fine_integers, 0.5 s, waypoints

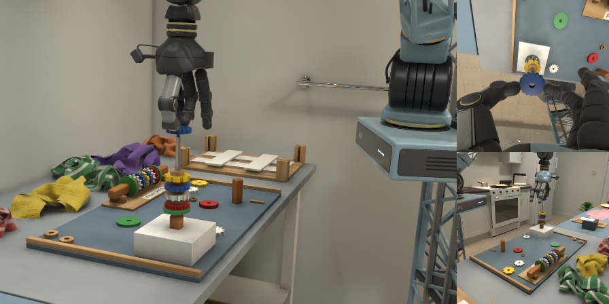R 608 234 1056, 0 0 -100, -22 -98 0, 41, tips 0 -35 158, 30 95 176, 0 30 160, -30 95 176. Camera 495 1294 1243, 1 -98 -22, -100 -2 4
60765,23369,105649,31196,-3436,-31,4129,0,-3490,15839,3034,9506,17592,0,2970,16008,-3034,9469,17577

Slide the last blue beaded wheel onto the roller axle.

60784,23381,100198,31061,-4408,15,2645,0,-2949,15612,3034,9470,17608,0,2071,15692,-3034,9479,17569
